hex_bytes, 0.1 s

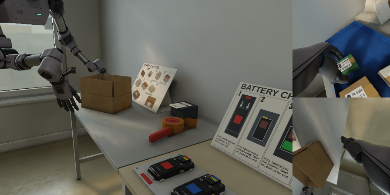R -364 242 1023, 2 14 99, 9 99 -14, 30, tips 56 104 74, 30 143 97, 5 154 102, -20 144 97, -44 122 85. L -312 395 1757, -6 99 -14, -93 -11 -36, 60, tips 15 -9 125, 24 -84 126, 5 -84 126, -11 -40 66, -27 -38 59. Base. Camera 434, 0 26 96, 100 -1 0

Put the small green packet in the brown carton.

800800800800800800B14800800800800800800800800800800800800800800800800800800800800800601800800800800800800800800800800800800800800800800800800
